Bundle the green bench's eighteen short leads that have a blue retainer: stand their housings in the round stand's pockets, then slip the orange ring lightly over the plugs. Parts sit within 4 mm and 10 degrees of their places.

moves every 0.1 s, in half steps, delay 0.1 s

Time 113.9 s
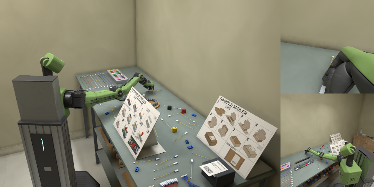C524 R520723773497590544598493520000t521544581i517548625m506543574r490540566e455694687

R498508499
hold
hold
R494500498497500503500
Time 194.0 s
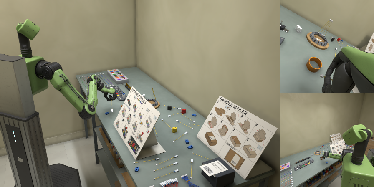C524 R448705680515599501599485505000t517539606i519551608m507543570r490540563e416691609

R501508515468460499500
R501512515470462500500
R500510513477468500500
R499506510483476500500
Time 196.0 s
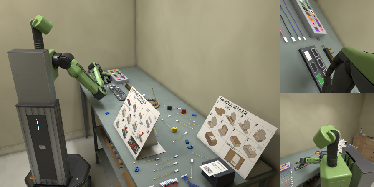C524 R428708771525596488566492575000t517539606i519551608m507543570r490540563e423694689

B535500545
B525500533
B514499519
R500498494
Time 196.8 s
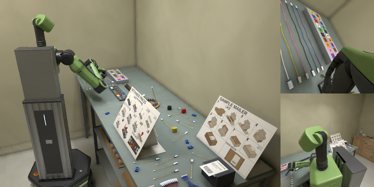C524 R415707796526596492557492582000t517539606i519551608m507543570r490540563e419694720

hold
hold
hold
hold
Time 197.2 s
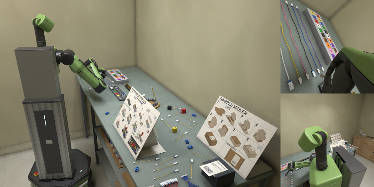C524 R415707797527596492556492582000t517539606i519551608m507543570r490540563e419694721

R525506505489500494500 B500500500
R553510507477500486500
R580508510467498481500
R596502510462496477500
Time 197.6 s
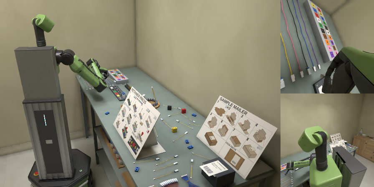C524 R420708797531594484556496583000t517539606i519551608m507543570r490540563e420692723

R607494505456494477500
R612486498453492477500
R614476494453488480500
R613470490452486481500
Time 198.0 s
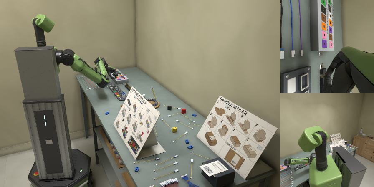C524 R442707798547578458553513584000t517539606i519551608m507543570r490540563e425686729

R610464484450486485500
R608462478450486488500
R605460475450484491500
R603460469449482494500
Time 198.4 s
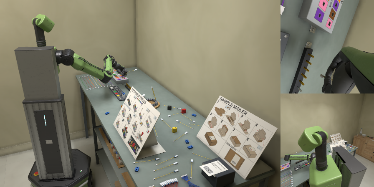C524 R470698793560550438547541578000t517539606i519551608m507543570r490540563e431677733

R598462463449484496500
R594464458449484499500
R590468454449486502500
R587472451449486505500
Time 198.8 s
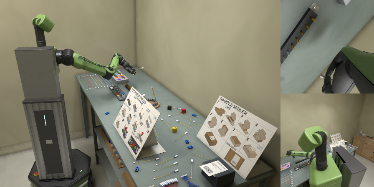C524 R491689785569524431539568562000t517539606i519551608m507543570r490540563e436669734

R582478445450488509500
R578484440450490512500
R573490434451490514500
R566496429451492516500
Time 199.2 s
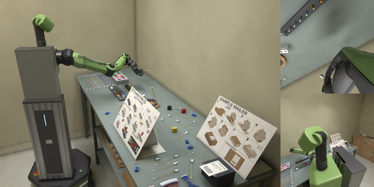C524 R509684773573503432529589536000t517539606i519551608m507543570r490540563e439663734

R561502423450494519500
R555508420452496524500
R548514416453498525500
R542518411454500527500
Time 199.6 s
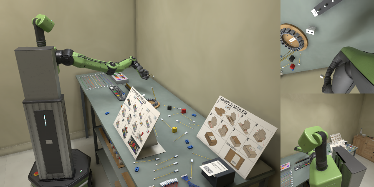C524 R522685756576491436513599502000t517539606i519551608m507543570r490540563e441659732

R533522407457502527500
R525522407460504527500
R517522419466504525500
R510518436475504519500
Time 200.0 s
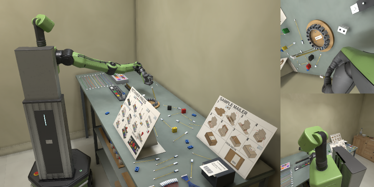C524 R529689736578487439494595471000t517539606i519551608m507543570r490540563e442658730

R503510463486502512500
hold
hold
hold
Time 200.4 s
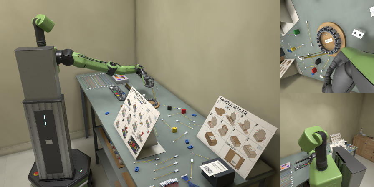C524 R530691730578487439486592463000t517539606i519551608m507543570r490540563e442659730

R497498497497500503500
R496496493491500505500
R494492487482498510500
R491490484475496514500
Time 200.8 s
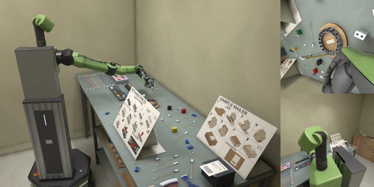C524 R529691729579486440484590459000t517539606i519551608m507543570r490540563e442659729

R489486478467496520500
R485484473461498526500
R482482473458498528500
R481484472457500530500
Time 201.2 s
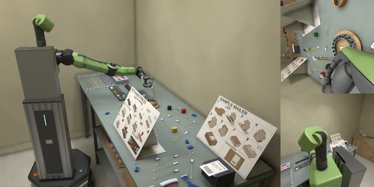C524 R527688724583485446472572437000t517539606i519551608m507543570r490540563e443660726

R484484469457500530500
R488486468457500530500
R499490469460498530500
R510494475465494530500
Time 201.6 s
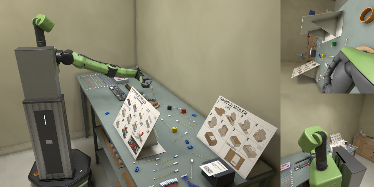C524 R525685718586487451459541418000t517539606i519551608m507543570r490540563e444661721

R518498484467488532500
R524500495467482532500
R525504502468480530500
R523506509471480531500
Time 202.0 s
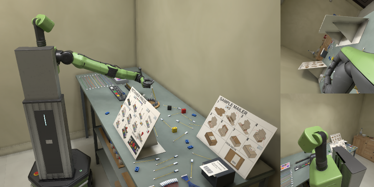C524 R529685716592497462463510408000t517539606i519551608m507543570r490540563e445660716

R520506511472482529500
R515506511474484525500
R511506509477486520500
R507504508483490514500
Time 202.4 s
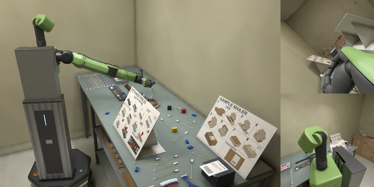C524 R533687718596510474475484404000t517539606i519551608m507543570r490540563e445659712

R504502505489494509500
hold
R500500500498498501500
R500500500
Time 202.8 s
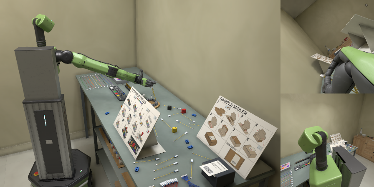C524 R534688719596513477480477405000t517539606i519551608m507543570r490540563e446658711

hold
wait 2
R500498500503502500500
R499498498504504499500
R500498497507506499500
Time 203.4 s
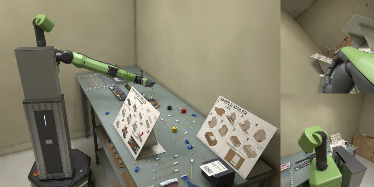C524 R534688719596514476480477405000t517539606i519551608m507543570r490540563e446658711

R499498496508508501500
R499496496508508501500
R499498496507508499500
R500498497504506499500
